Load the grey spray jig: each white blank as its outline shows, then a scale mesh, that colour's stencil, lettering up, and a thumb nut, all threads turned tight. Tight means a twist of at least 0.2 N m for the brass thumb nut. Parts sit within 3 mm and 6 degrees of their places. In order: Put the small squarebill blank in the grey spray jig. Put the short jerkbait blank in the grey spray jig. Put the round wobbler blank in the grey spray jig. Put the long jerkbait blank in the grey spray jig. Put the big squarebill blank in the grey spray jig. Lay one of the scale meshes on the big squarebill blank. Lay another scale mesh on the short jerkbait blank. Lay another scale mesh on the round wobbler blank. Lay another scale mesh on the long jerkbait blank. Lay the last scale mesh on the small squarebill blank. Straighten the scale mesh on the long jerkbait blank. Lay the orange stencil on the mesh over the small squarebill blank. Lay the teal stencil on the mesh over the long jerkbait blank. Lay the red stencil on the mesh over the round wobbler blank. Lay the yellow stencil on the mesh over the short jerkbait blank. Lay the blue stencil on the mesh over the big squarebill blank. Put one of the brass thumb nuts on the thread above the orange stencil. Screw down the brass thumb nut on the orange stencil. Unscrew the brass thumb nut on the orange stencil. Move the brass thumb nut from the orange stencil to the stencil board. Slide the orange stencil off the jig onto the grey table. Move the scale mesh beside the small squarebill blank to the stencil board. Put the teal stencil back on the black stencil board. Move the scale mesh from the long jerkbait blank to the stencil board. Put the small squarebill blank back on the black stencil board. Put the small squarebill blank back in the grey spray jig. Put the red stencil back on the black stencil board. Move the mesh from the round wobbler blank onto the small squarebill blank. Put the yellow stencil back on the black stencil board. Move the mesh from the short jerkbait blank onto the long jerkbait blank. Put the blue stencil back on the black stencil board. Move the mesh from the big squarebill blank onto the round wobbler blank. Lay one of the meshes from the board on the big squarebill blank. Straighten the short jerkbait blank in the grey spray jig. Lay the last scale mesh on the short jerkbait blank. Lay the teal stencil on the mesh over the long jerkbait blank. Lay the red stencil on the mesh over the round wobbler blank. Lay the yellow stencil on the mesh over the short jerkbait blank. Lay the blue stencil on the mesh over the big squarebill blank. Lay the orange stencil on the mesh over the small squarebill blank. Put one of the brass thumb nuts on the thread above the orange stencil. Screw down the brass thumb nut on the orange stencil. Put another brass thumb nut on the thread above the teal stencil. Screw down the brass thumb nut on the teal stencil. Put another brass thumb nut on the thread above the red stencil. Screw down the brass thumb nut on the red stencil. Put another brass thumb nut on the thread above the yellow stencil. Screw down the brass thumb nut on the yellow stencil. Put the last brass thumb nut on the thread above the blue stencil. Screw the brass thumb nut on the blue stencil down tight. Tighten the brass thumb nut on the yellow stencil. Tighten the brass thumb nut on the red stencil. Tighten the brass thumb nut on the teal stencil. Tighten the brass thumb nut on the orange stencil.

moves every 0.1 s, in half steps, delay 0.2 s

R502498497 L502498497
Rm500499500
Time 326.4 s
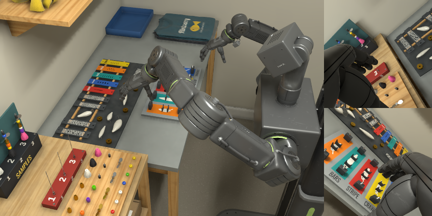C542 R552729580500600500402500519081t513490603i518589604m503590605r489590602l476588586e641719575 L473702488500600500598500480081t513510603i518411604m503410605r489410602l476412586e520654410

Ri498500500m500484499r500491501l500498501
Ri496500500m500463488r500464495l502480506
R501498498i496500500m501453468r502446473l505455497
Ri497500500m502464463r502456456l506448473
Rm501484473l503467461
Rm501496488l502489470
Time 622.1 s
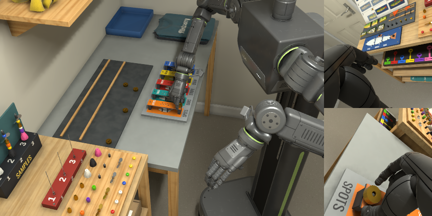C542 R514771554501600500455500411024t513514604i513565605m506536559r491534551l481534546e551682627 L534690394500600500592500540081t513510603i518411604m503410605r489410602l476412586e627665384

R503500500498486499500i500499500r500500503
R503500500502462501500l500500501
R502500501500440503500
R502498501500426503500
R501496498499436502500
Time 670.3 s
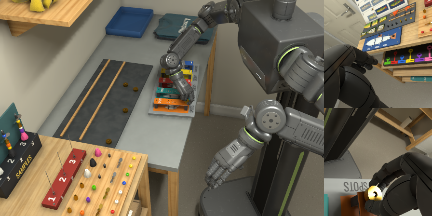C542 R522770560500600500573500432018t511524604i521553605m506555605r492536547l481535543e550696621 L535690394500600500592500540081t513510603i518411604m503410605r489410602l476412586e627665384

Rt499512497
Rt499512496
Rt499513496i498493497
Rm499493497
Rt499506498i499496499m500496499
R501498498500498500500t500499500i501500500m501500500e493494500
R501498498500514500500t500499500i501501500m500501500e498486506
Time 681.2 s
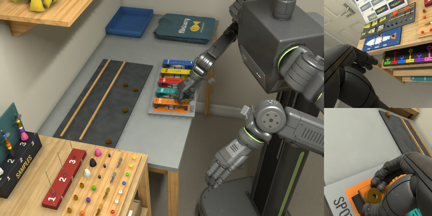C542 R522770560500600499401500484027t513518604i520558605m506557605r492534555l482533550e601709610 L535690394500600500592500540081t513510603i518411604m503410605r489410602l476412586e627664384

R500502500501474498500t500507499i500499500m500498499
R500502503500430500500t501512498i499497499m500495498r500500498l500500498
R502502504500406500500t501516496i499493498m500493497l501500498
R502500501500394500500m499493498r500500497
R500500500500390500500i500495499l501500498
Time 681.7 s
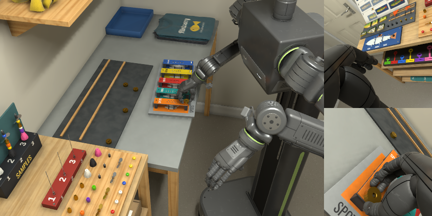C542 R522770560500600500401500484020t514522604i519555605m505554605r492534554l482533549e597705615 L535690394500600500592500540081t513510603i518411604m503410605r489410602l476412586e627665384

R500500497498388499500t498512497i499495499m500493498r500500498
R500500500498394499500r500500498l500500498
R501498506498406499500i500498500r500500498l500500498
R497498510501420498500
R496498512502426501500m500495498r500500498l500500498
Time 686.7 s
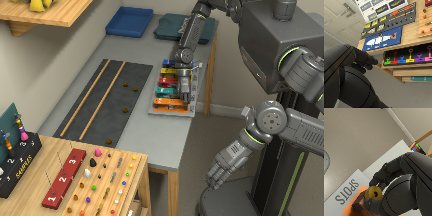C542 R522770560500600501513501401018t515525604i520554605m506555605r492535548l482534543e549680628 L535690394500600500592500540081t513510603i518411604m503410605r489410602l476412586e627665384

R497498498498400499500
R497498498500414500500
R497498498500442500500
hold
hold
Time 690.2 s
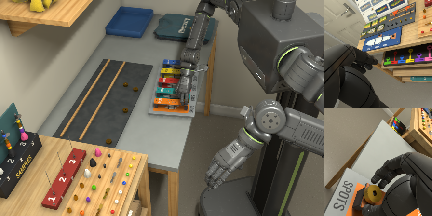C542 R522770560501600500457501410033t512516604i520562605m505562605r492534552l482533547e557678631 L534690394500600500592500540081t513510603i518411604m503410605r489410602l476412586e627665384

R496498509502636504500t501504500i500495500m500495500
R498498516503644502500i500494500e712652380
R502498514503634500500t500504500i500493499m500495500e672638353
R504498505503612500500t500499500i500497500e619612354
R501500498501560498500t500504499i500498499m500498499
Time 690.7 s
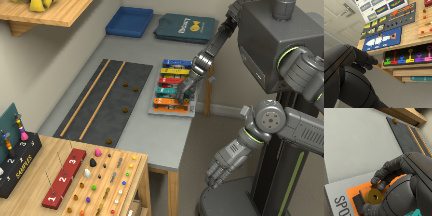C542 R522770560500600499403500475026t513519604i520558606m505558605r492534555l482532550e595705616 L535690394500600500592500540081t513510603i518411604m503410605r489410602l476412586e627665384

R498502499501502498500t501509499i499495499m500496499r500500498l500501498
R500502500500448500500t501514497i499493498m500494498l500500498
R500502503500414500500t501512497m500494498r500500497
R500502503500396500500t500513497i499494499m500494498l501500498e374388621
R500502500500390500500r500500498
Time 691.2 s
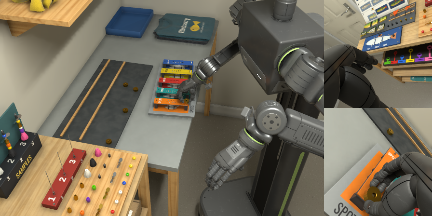C542 R522770560500600500400500492019t514523604i520554605m505554605r492534554l482533548e596705615 L535690394500600500592500540081t513510603i518411604m503410605r489410602l476412586e627665384

R500500500498388499500r500500498l501501498
R501502498498390499500r500500498l500500498
R499500504498400499500
R498500509500416500500t500514496i500497499r500500498l500500498
R496498512500428500500
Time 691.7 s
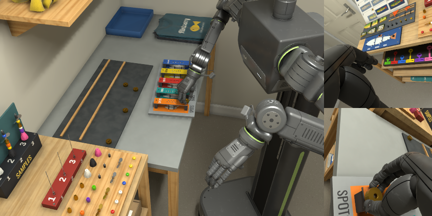C542 R522770559500600500437500422017t513522604i519551605m505553604r492534551l483533545e562681631 L535690394500600500592500540081t513510603i518411604m503410605r489410602l476412586e627665384

R496498509502428501500
R495498506500424500500t497513496r499501498l500501499
R498498503497416500500
R497498500496406499500t495510497i499494498m499492497
R496498499496396499500
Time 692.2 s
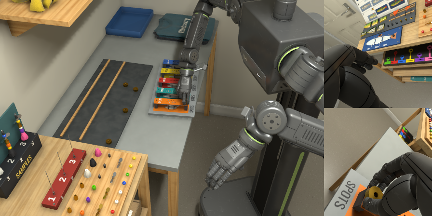C542 R522770560500600502489502401017t516525604i520554605m505556605r492535548l482534543e550676629 L535690393500600500592500540081t513510603i518411604m503410605r489410602l476412586e627665384

R496498499497390500500
R497498498497390500500
R497498498498402499500
R497498498500420500500t496508497i499496499m500494498r500501499l500501500
R497498498501448498500t499503500i500499500m500498500r500501500
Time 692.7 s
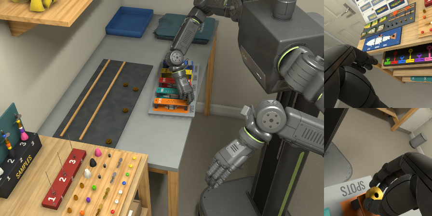C542 R522770560500600500560500420017t515524604i520553605m505555605r491535548l482534543e545687623 L535690394500600500592500540081t513510603i518411604m503410605r489410602l476412586e627665384

R498498496501478498500t500499500i500501500m500501500r500499500l500499500
R498498496501520498500i500501500m500502500r500499500l500499500
R500498497500556500500t499499500i500502500m500502500
R500498500499594502500t499498500i500502500m500503500
R502498501499620502500t499495500i500506500m500505500r500500501l501500501
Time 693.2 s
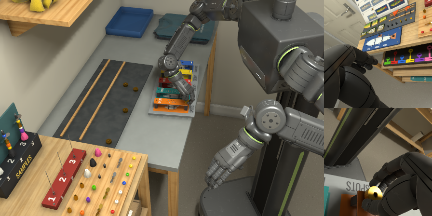C542 R522770560501600500575500433021t516522604i520555605m505556605r491535548l482534543e543688622 L534690394500600500592500540081t513510603i518411604m503410605r489410602l476412586e627665384

R502498501499624502500t498494500i500506500m500505500r500500503l500500503
R500498503500616500500t498496500i500505500l500501504
R500500503500604500500m501502500r500499505l500499504
R502498501499590502500l500500503
R502496497496578502500r500500504e530494510
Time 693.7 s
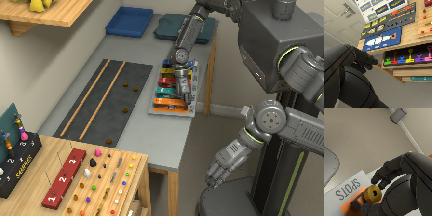C542 R522770561501600501502501400033t514517604i520562605m505562605r491534550l481534546e550677629 L535690394500600500592500540081t513510603i518411604m503410605r489410602l476412586e627665384

R505496494494570501500r500500502l500500501
R505498496497570500500r500500502
R501498496499588502500l501500501
R497498500500612503500t499501500i500499500m500499500l501499501
R495498506500632503500t499505500i500495500m500495500l501499501
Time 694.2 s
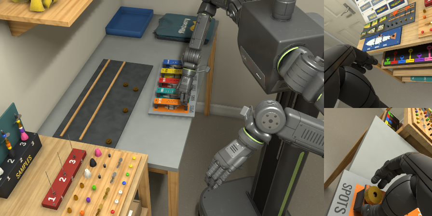C542 R522770559502600500448500415034t513516604i520562605m506563605r492534555l481533549e561680631 L534690394500600500592500540081t513510603i518411604m503410605r489410602l476412586e627665384

R498498513503644502500
R501498513503634500500t500504500i500495500m500495500
R502500507503616500500t500499500i500495500m500495500
R503500500501564498500t500502500i500499500m500499500
R501502498501506498500t501508498i499497499m500497499r500500499l500500499
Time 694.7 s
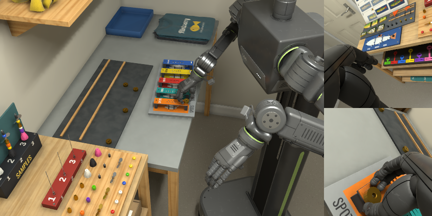C542 R522770560500600499400500491024t512520604i520557605m506557605r492533556l482533550e598708612 L535690394500600500592500540081t513510603i518411604m503410605r489410602l476412586e627665384

R500502500500452500500t501514497i499495499m499495498r500500497l500500498e454454563
R499502502500418500500t501514497i499494499
R500500503500400500500l501500498
R499500502500392500500t500513496i499495498m500495498r500500498l501501498
R498500499498390499500r500500498
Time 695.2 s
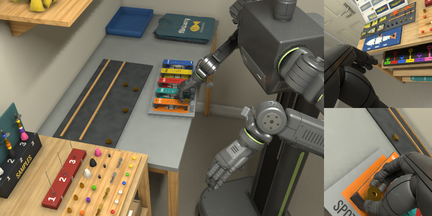C542 R522770560500600500402500479019t514523604i520554605m505554605r492533553l482533548e589700621 L535690394500600500592500540081t513510603i518411604m503410605r489410602l476412586e627665384

R500502497498390499500t499512496r500500498l500500498
R500500503498400499500r500500498l500500498
R500498507500416500500t500514496i500498500m500497499r500500498
R497498510500428500500t500515496i500499500r500500498l500501498
R496498509502432501500r500501498
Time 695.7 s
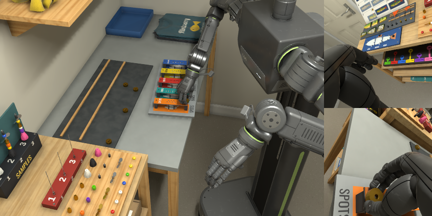C542 R522770559501600500446500416018t513522604i519552604m505554604r492533550l482533545e557678631 L535690394500600500592500540081t513510603i518411604m503410605r489410602l476412586e627665384

R496498505499428502500t498513496m500495498
R496498502497422500500t497511497i499495499l500501499
R497498500496412499500
R497498498496400499500
R497498498497392500500t496510497r500501499
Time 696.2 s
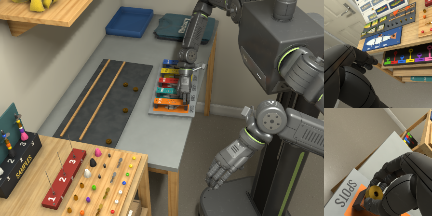C542 R522770560500600501497501400018t515525604i520555605m505556605r492534548l482535543e550677629 L535690394500600500592500540081t513510603i518411604m503410605r489410602l476412586e627665384

R497498498498390499500
R497498498500398500500
R497498498500412500500
R498498496500436500500r499501499
hold
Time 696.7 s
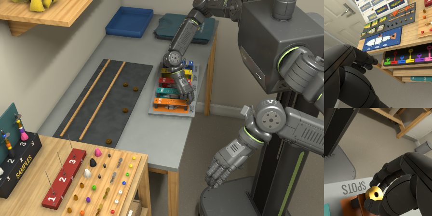C542 R522770561500600500566500425018t513524604i520554605m505555604r492535547l482535543e544688623 L535690394500600500592500540081t513510603i518411604m503410605r489410602l476412586e627665384

hold
Rt496511496
hold
hold
R501500498500500500500
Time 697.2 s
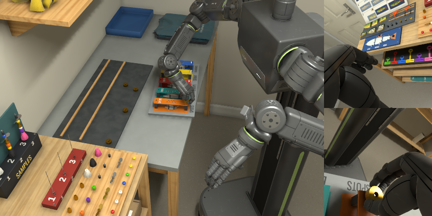C542 R522770561500600500580500440018t513524604i520554605m505555604r491536547l482535543e542690621 L535690394500600500592500540081t513510603i518411604m503410605r489410602l476412586e627665384

hold
R501498498
hold
Rt498509498i500497499m500495499
R498498496t499503499i500499499m500498499
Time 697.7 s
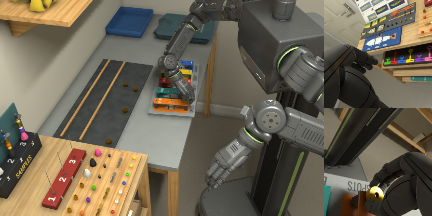C542 R522770561500600500580500440018t512524604i519553605m505555604r491536547l482535543e542690621 L535690394500600500592500540081t513510603i518411604m503410605r489410602l476412586e627665384

R498498493501502498500t500499500i500501500m500501500
R499498494500524500500t500499500i500501500
R499498494497554500500t500498500i500502500m500502500
R501498498497590500500t499498500i500502500m500503500
R502498501499618502500t499496500i499506500m500505500r500500501l500500501
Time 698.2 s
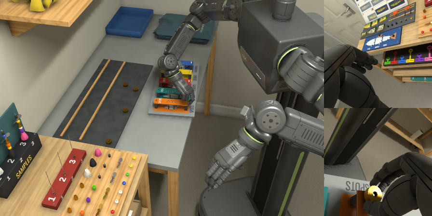C542 R522770560500600500572500430022t513521604i520555605m505557605r491536547l482535543e543689622 L534690394500600500592500540081t513510603i518411604m503410605r489410602l476412586e627665384

R502498504500624500500t500495500i500507500r500499503l500499503
R502498504500616500500t500496500i500505500r501497504
R500500503500606500500m500502500r500499505l501498504
R500498500499592502500l500500503
R502496497496580502500r500499503e531488512
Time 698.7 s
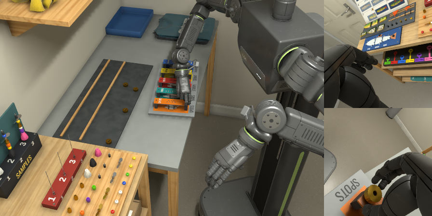C542 R522770561501600502496502400033t512516604i520562605m505562605r492533551l482534546e550677629 L535690394500600500592500540081t513510603i518411604m503410605r489410602l476412586e627665384

R505496494494570501500r500500502l500500501
R505498496497568500500r500500502l500500501
R502498497499586502500m501500501
R497498500500612503500r500500501l501499502
R495498506500636503500t501506500i500495500m500494500r500500501
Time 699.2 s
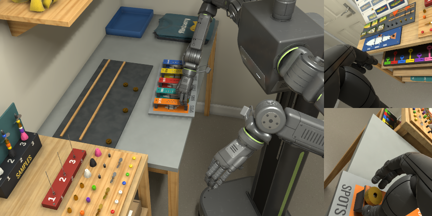C542 R522770559502600499444501417034t512516604i520562605m505563605r492534554l481534549e560680631 L534690394500600500592500540081t513510603i518411604m503410605r489410602l476412586e627665384

R498498513503648502500t501509501i500491501m500495500
R502498511503638500500t501504501i500496501m500494500
R504500505503616500500t500497500i500495500m500495500
R503500500501564498500t501503499i500499499m500499499
R501502498501506498500t501511497i500494498m500496498r500500498l500500499
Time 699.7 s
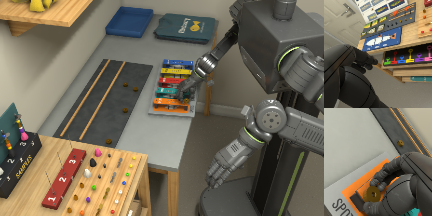C542 R522769560500600499400500499024t512520605i520556606m505556605r492534555l482533550e597708613 L535690394500600500592500540081t513510603i518411604m503410605r489410602l476412586e627665384

R499502502500452500500t501517496i499492498m500493498l500500498
R500502503500416500500m500493498r500500497l501500498
R500500503499398502500l501500498e377390610
R500500500500392500500t500514496r500500498l501500498
R500502500498390499500t499514496r500500498l500500498
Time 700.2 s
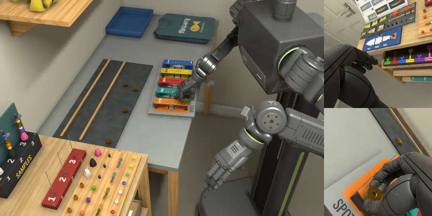C542 R522770560500600500404500471018t514523604i520553605m506554605r492534553l483533548e589700621 L535690394500600500592500540081t513510603i518411604m503410605r489410602l476412586e627665384

R501502498498392499500r500500498l500500498
R500500503498402499500r500500498l500500498
R498498506500416500500
R496498509500426500500i500498499r500500498l500501498
R496498509502430501500
